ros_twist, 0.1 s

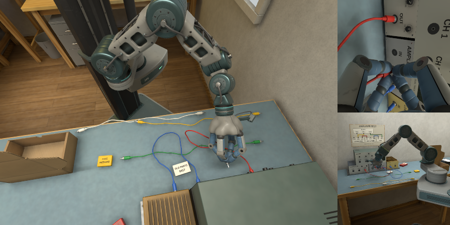R 672 -135 104, 55 -53 -64, -16 -82 54, 8, tips 0 -18 155, 10 0 151, 0 9 151, -17 0 155. Base. Camera 606 -381 664, -33 41 -85, 79 61 -1

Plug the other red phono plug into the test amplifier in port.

twist: {linear: {x: 0.062, y: -0.032, z: -0.085}, angular: {x: 0.00, y: 0.00, z: 0.00}}
gripper: {position: 0.000}
thumb: {thumb_x: 0.000, thumb_y: 0.032, thumb_z: -0.021}
index: {index_x: -0.032, index_y: 0.000, index_z: -0.032}
middle: {middle_x: 0.000, middle_y: -0.033, middle_z: -0.032}
ring: {ring_x: 0.033, ring_y: 0.000, ring_z: -0.031}
cmd_vel: {linear: {x: 0.000, y: 0.000}, angular: {z: 0.00}}
